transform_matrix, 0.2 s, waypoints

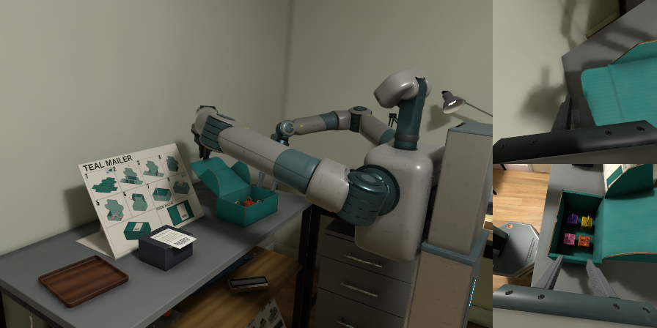R 605 -118 868, -1 46 -89, 100 2 0, 59. L 868 -17 960, 46 -41 -78, -87 -2 -50, 15. Camera -250 1096 1369, 60 -75 -27, -77 -63 5
right matrix: -0.022 1.000 -0.009 0.605 0.887 0.023 0.461 -0.118 0.461 0.003 -0.887 0.868; gripper: 0.059
left matrix: -0.190 -0.866 0.462 0.868 -0.911 -0.020 -0.413 -0.017 0.367 -0.499 -0.785 0.960; gripper: 0.015

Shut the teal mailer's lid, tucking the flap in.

right matrix: -0.028 1.000 -0.009 0.602 0.900 0.029 0.436 -0.120 0.436 0.004 -0.900 0.851
left matrix: -0.190 -0.868 0.460 0.843 -0.911 -0.020 -0.413 -0.018 0.367 -0.497 -0.786 0.980
